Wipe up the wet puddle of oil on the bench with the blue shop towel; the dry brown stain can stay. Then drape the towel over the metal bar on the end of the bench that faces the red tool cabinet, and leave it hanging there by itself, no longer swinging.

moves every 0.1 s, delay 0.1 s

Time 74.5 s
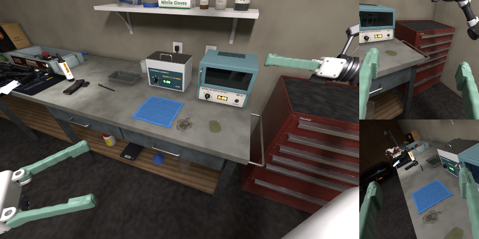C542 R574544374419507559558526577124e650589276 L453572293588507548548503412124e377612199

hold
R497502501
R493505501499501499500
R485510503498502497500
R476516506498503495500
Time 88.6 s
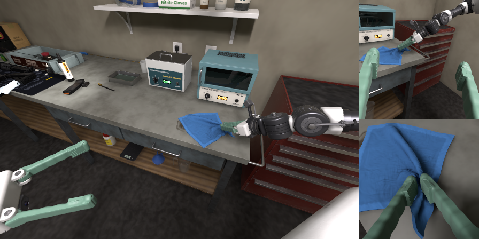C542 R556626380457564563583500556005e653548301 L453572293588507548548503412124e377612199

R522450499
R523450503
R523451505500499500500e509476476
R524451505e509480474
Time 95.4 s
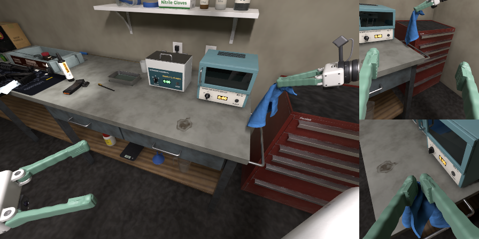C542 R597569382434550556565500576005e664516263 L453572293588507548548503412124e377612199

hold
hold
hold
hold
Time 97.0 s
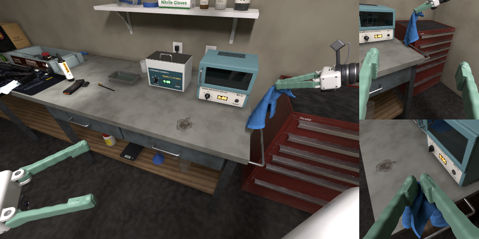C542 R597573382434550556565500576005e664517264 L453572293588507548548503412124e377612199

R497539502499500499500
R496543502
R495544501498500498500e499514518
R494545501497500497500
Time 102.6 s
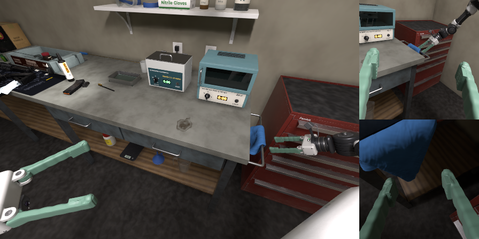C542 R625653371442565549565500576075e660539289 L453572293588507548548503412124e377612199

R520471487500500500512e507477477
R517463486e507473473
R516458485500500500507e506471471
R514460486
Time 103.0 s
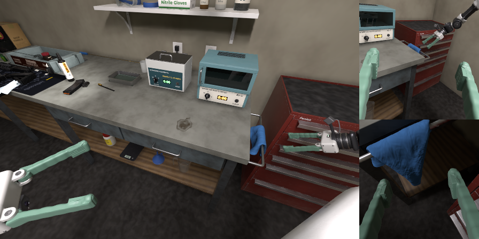C542 R633639365442565550565500576095e663529279 L453572293588507548548503412124e377612199

R510466489
R507477493
R504486496
R502494498
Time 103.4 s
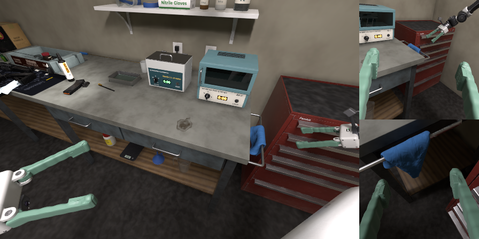C542 R637626361442565550565500576098e664518270 L453572293588507548548503412124e377612199

R501498499500500501503
R500500500500500501503
R500500501500500500503
hold
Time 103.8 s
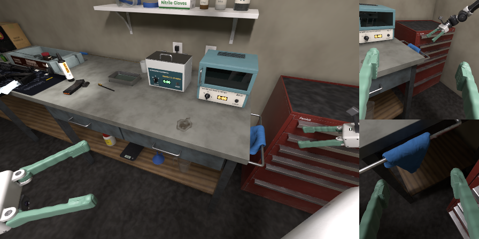C542 R638625360442564550565500576101e664517269 L453572293588507548548503412124e377612199

hold
hold
hold
hold
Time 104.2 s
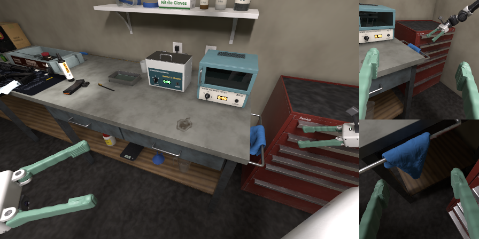C542 R638625361442565550565500576101e664517269 L453572293588507548548503412124e377612199

hold
hold
hold
hold
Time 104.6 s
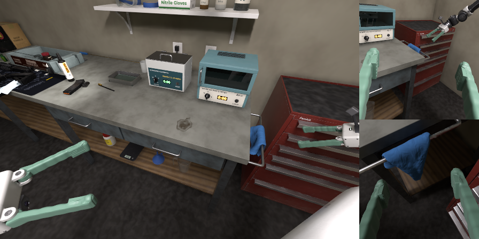C542 R638625361442565550565500576101e664517269 L453572293588507548548503412124e377612199

hold
hold
hold
hold
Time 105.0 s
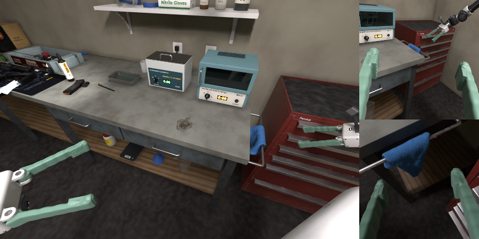C542 R638625361442565550565500576101e664517269 L453572293588507548548503412124e377612199

hold
hold
hold
hold
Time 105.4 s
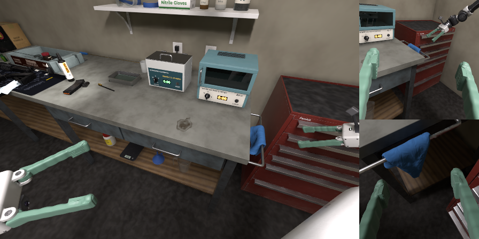C542 R638625361442565550565500576101e664517269 L453572293588507548548503412124e377612199

hold
hold
hold
hold
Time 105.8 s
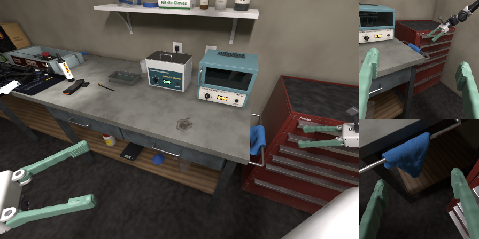C542 R638625361442565550565500576101e664517269 L453572293588507548548503412124e377612199

hold
hold
hold
hold
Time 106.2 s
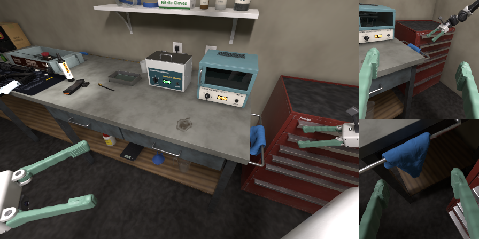C542 R638625361442565550565500576101e664517269 L453572293588507548548503412124e377612199

hold
hold
hold
hold
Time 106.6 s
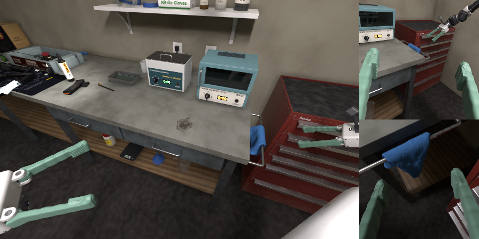C542 R638625361442565550565500576101e664517269 L453572293588507548548503412124e377612199

done
